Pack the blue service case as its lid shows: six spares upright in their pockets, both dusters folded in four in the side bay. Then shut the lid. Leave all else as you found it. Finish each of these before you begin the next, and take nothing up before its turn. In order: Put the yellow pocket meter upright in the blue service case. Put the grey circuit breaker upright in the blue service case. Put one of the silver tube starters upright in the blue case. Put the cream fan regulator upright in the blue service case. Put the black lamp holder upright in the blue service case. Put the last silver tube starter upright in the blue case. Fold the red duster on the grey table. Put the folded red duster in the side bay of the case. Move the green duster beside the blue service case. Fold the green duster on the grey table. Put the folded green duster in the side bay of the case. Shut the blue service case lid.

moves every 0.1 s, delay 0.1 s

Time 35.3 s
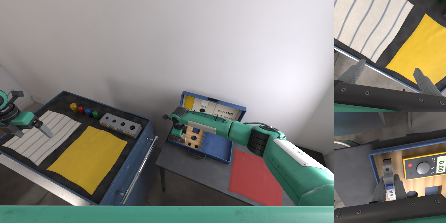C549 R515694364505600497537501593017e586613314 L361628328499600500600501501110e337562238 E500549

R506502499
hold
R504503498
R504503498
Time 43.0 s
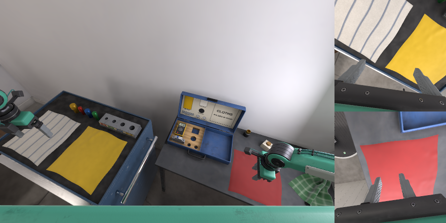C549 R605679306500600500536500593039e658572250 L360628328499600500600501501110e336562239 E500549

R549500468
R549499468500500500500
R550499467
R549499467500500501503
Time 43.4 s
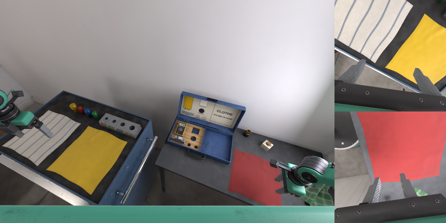C549 R626679293500600500537500593043e661556239 L360628328499600500600501501110e336562239 E500549

R549499467e498477482
R548501468
R546505470
R536512475
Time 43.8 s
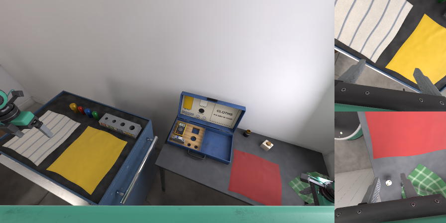C549 R648679279499600500537500593046e660545231 L360627328499600500600501501110e336562239 E500549

R520520487
R506520496500500500505
hold
hold
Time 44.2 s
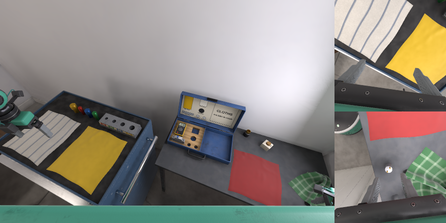C549 R658686273499600500537500593046e660548233 L360627328499600500600501501110e336562239 E500549

R499499498
R499499498500500500505
R500500499500500500505
R500500500500500500497
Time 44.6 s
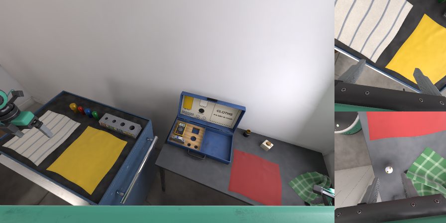C549 R658687273499600500537500593051e660548233 L360627328499600500600501501110e336562239 E500549

hold
hold
hold
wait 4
R495508500
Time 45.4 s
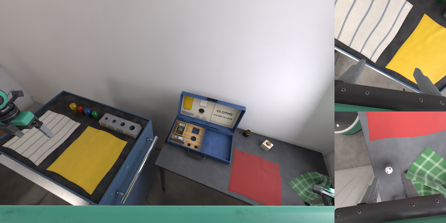C549 R658687273499600500537500593048e660548233 L360627328499600500600501501110e336562239 E500549

R491518500
R493524500
R498526499
R500522499
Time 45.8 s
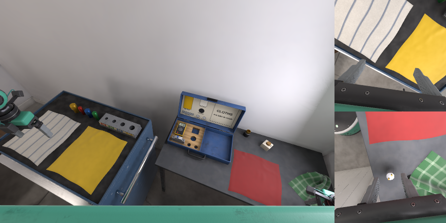C549 R656692273499600500537500593048e661553236 L360627328499600500600501501110e336562239 E500549

R500515499
R500507499
hold
hold
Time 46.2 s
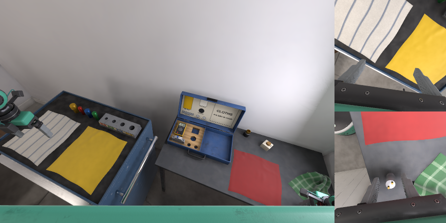C549 R655701273499600500537500593048e660559239 L360627328499600500600501501110e336562239 E500549

R499499499500500500460
R500499500500500500460
R500499500500500500466
hold
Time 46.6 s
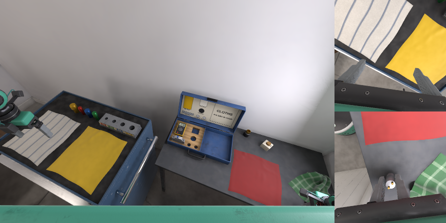C549 R655701273499600500537500593023e661559239 L360627328499600500600501501110e336562239 E500549

hold
hold
R500485499
R498470500
R488463507
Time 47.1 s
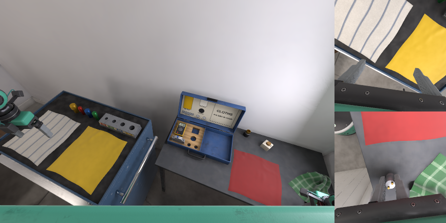C549 R655699273499600500537500593019e660558238 L360627328499600500600501501110e335562239 E500549

R475466516
R465479525
R457493530
R454500532501500500500
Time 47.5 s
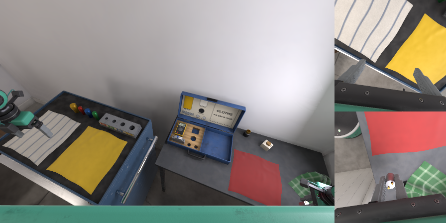C549 R646685280499600500537500593019e661550235 L360627328499600500600501501110e336562239 E500549

R454500533
R453500532
R453500531
R453499532
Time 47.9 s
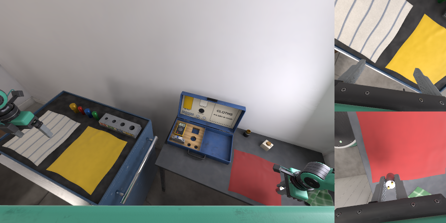C549 R626685293499600500537500593019e660561241 L360627328499600500600501501110e336562239 E500549

R454499532e493530530
R454500532e490531533
R453500533
R454500531
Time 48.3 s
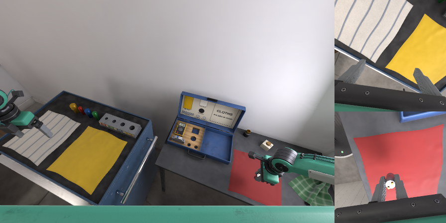C549 R606685308499600500537500593019e657575253 L360628328499600500600501501110e336561239 E500549

R454499531
R454499531
R454500531
R453500532
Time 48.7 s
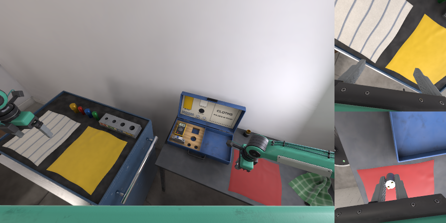C549 R586685321499600500537500593019e650588268 L360628328499600500600501501110e336561239 E500549

R454499532e470523540
R454499532
R454499532
R454499531501501500500
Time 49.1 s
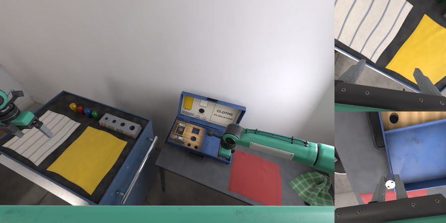C549 R565685335500600500536500593019e637599284 L360628328499600500600501501110e336562238 E500549

R455500530
R459503528
R465508524
R479515515
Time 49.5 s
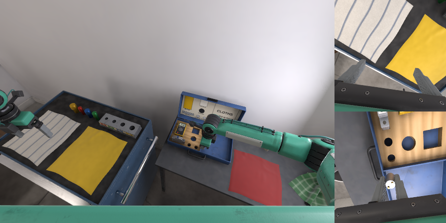C549 R546686348500600500537500593019e621607298 L360628328499600500600501501110e336562238 E500549

R492519505
R500514499
hold
hold
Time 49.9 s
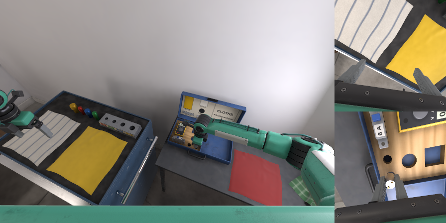C549 R540693352500600500537500593019e614611301 L361628327499600500600501501110e336562238 E500549

hold
hold
hold
R501499500
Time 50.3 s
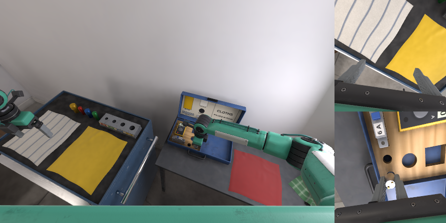C549 R540693352500600501537500593019e614611301 L361628328499600500600501501110e336562238 E500549

R502499500
hold
hold
hold
R501501498
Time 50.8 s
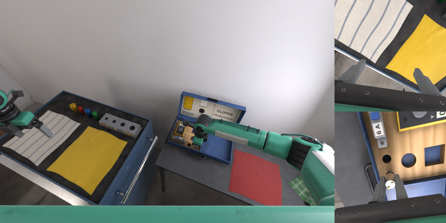C549 R540693353500600501537500593019e614611301 L361628328499600500600501501110e336562238 E500549

R502503498
R503504498
R502504499
R501505499
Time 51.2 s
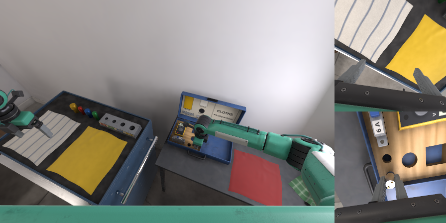C549 R541694352500600500537500593019e614611300 L361628328499600500600501501110e336562238 E500549

R501505499e497499503
R501505499
R501505499
R501506499
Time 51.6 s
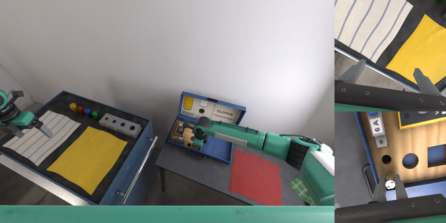C549 R541697352500600501537500593019e613611301 L361628328499600500600501501110e336562238 E500549

R501505499
R501505499
R501504499
R501502499
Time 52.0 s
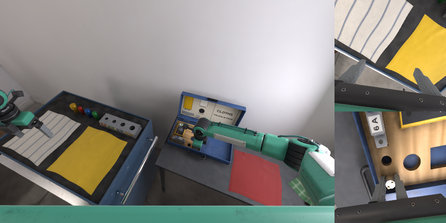C549 R541699352500600501537500593019e612612300 L361628328499600500600501501110e336562238 E500549

hold
hold
R501499499
hold
hold
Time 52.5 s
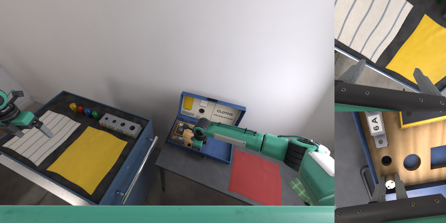C549 R541699352500600501537500593019e612612301 L361628328499600500600501501110e336562238 E500549

hold
R501500499500500500514
R501500499500500500507
hold
hold
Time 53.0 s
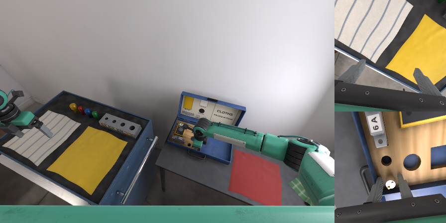C549 R541700352500600500537500593026e612613300 L361628328499600500600501501110e336562238 E500549

R501496499
R501484499
R505472499500500500508
R521470497500502500500
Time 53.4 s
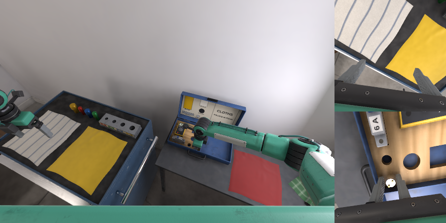C549 R541697352500600500537500593026e613611300 L361628328499600500600501501110e336562238 E500549

R538475494500505500516
R550485492500507500500
R555495491499508500511
R557499491499508501500e531483476
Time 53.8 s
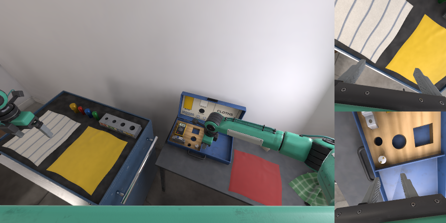C549 R555687350500600501543499590046e625605295 L361628328499600500600501501110e336562238 E500549

R558500492500508500511
R558500493500508500500
R558500493500508500506
R558499496500507500500
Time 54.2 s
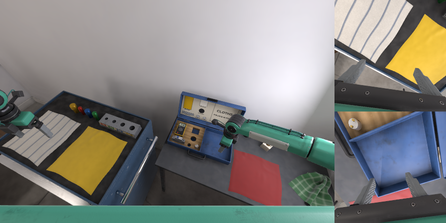C549 R579687348500600500553500585068e638598284 L360628328499600500600501501110e336562238 E500549

R558499500500507500500
R556499504500507500500
R556500507500507500500
R557500508500507500500e507490494
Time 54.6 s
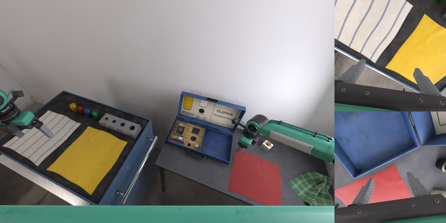C549 R603687348499600500562500578074e646592275 L360628328499600500600501501110e336562239 E500549

R556499509500507500500e505491497
R557498510500507499500
R555499510500507499500
R556499510501507499500
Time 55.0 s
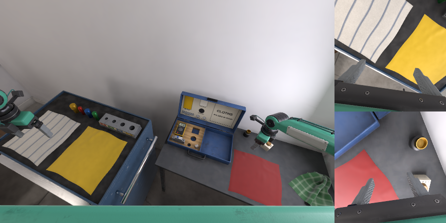C549 R627687353499600500570501571074e648588273 L360627328499600500600501501110e336562238 E500549

R551500508501506500500
R541500506500505500500
R528501504500503499500
R513500502
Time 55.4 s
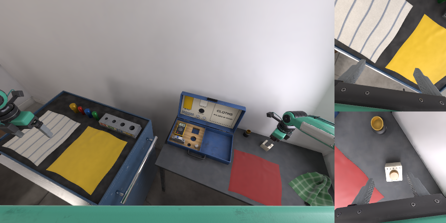C549 R649687357499600500576501564074e647589274 L360627328499600500600501501110e336562238 E500549

hold
hold
R500499499500501500500
hold
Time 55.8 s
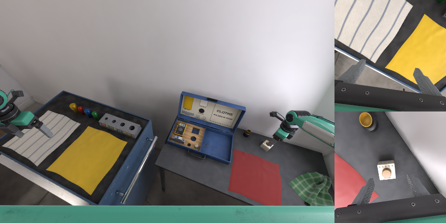C549 R652687358500600500577500564074e647589275 L360628328499600500600501501110e336562238 E500549

hold
hold
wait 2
R499499499
hold
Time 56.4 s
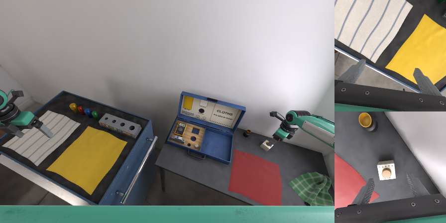C549 R652687358500600500578500563074e646589275 L360628328499600500600501501110e336562238 E500549

hold
R500500499
R496506498500503500500
R492514497500506500500
R494522497500505500500
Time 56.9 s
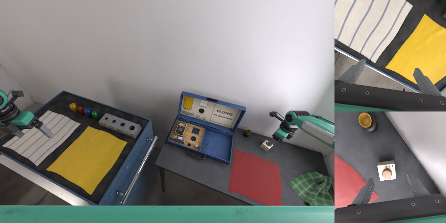C549 R652688358500600500579500562074e646590275 L360628328499600500600501501110e336562238 E500549

R498526498
R499523499e490511509
R499516499
R500507499
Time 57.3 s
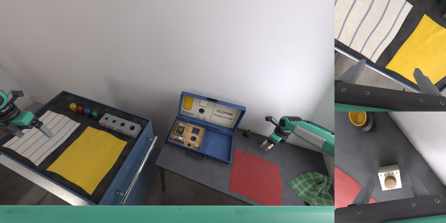C549 R650697357500600500581500558074e643595278 L360628328499600500600501501110e336562238 E500549

hold
hold
R500499499501500500460
R500499499500500500460
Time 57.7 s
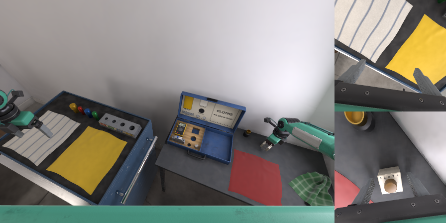C549 R650700357500600500581500558074e642596278 L360627328499600500600501501110e336562238 E500549

R500499499500500500460
R500499500500500500460
R501499499500500500490
R500499499500500500490
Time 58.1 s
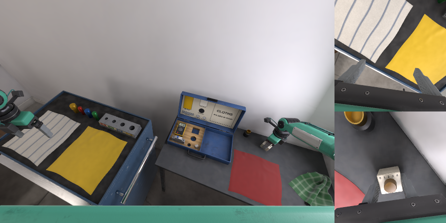C549 R650700357500600500581500558045e642596278 L360627328499600500600501501110e336562238 E500549

R500499499500500500490
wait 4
R500485499
R498471499501501500500
R489463500501506500500
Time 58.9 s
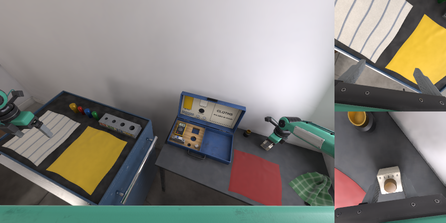C549 R650698357500600500581500558045e643595277 L360627328499600500600501501110e336562238 E500549

R476465501500512500500
R461477502499519500500
R450491503500525500500
R445499503500527500500e493505510
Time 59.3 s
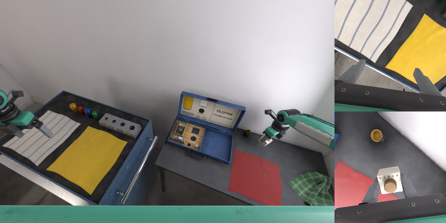C549 R637685358500600500592500539045e647588274 L360627328499600500600501501110e336562239 E500549

R445500502500527501500e492506512
R445499503501528501500
R445499502501528500500
R445499504500528500500
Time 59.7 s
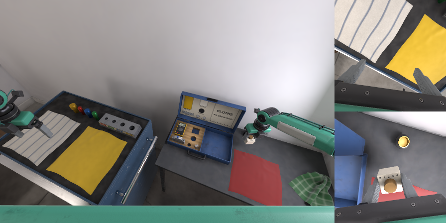C549 R614685359500600501600500499045e644591278 L360627328499600500600501501110e336562238 E500549

R445499506500526501500
R446499510500519501500
R448500513500512500500e475514526
R448499517e471512529
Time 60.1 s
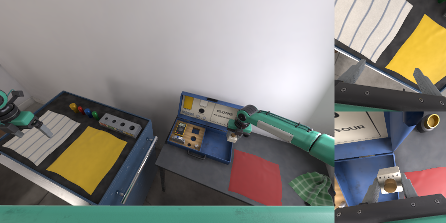C549 R590685363500600500594500467045e637598285 L360628328499600500600501501110e336562238 E500549

R449499519e468512529
R450499520501500500500e466512529
R451499521e464511529
R451499521e461510529
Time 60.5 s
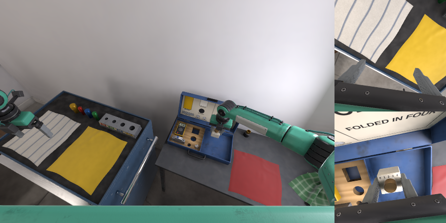C549 R568685371500600500593500464045e624603297 L360628328499600500600501501110e336561238 E500549

R451500521e458508528
R456503519
R463508516
R478515509
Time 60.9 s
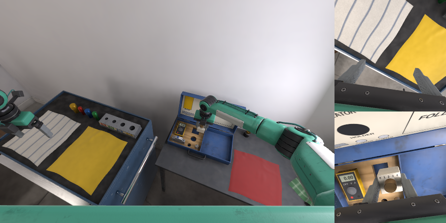C549 R548687379501600500593500464045e607607308 L361628327499600500600501501110e336562238 E500549

R492518503
R499513499
hold
hold
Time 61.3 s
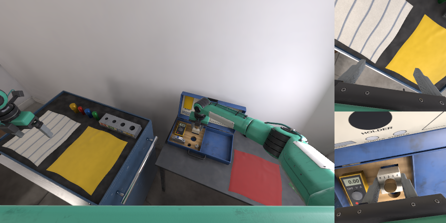C549 R544693381500600501593500464045e599610310 L361628327499600500600501501110e336562238 E500549

R501499499
hold
hold
hold
R502499499
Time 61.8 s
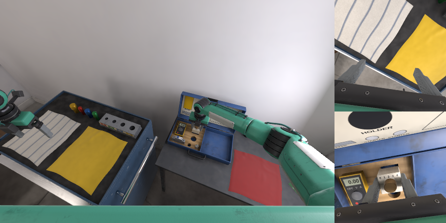C549 R544693381500600501593500464045e599610310 L361628327499600500600501501110e336562238 E500549

hold
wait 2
R501500499
R501502499
R501504499
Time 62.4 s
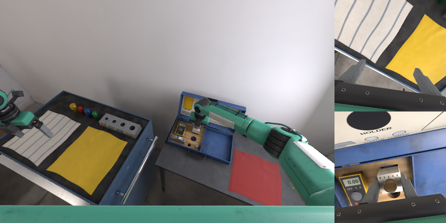C549 R544693381500600501593500464045e599610310 L361628327499600500600501501110e336562238 E500549

R501505499
R501505499
R501505499
R501504499
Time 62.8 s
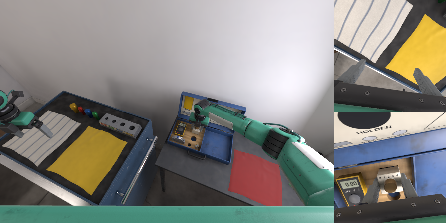C549 R544695381500600501593500464045e598611310 L361628327499600500600501501110e336562238 E500549

R501504499
R501505499
R501505499
R501504499
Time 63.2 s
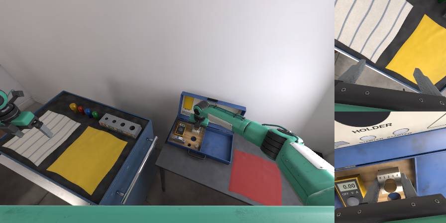C549 R544698381500600501593500464045e597612310 L361628327499600500600501501110e336562238 E500549

R501503499
hold
R501501499
hold
hold
